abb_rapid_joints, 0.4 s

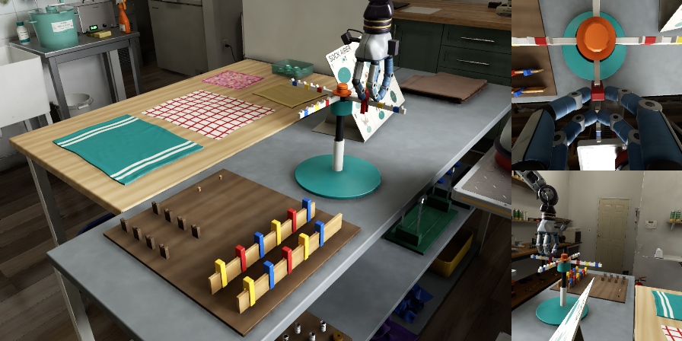R joints -23 5 129 -2 46 116, 570 141 1124, 0 -3 -100, -1 -100 3, 15, tips 18 -14 146, 18 17 146, -18 7 144, -18 -6 144. Torso joints 511. Base. Camera 80 1076 1499, 60 -63 -49, -74 -67 -4
MoveAbsJ [-23.3,5.4,129.1,-2.3,46.2,115.7], vmax, fine, tool0;
g_MoveTo 14.7;
Set_thumb [17.8,-13.6,145.8];
Set_index [18.4,17.1,145.8];
Set_middle [-18.4,6.8,143.9];
Set_ring [-18.4,-6.2,143.8];
Set_torso [511.3];
Set_base [0.0,0.0,0.0];

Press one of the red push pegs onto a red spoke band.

MoveAbsJ [-23.1,4.4,128.0,-2.0,48.7,115.2], vmax, fine, tool0;
g_MoveTo 26.0;
Set_thumb [17.8,-21.4,146.0];
Set_index [18.4,24.4,146.0];
Set_middle [-18.4,16.4,144.6];
Set_ring [-18.4,-15.8,144.2];
Set_base [0.0,0.2,0.0];
